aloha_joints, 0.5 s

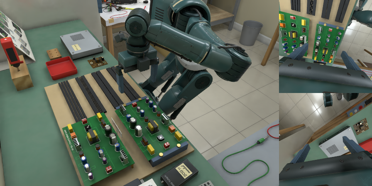R joints 116 55 -98 112 -71 97 -122, 401 -229 208, 0 0 -100, 0 100 0, 110. L joints 96 99 -72 115 -80 112 -51, 291 471 200, 1 0 -100, -93 -36 -1, 110. Torso joints 335. Base. Camera 371 1035 656, -12 -74 -66, -99 15 0
[1.675, 1.727, -1.255, 2.013, -1.403, 1.950, -0.892, 1.00, 2.028, 0.954, -1.707, 1.962, -1.237, 1.690, -2.132, 1.00, 0.335, 0.000, 0.000, 0.000]

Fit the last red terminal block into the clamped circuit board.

done
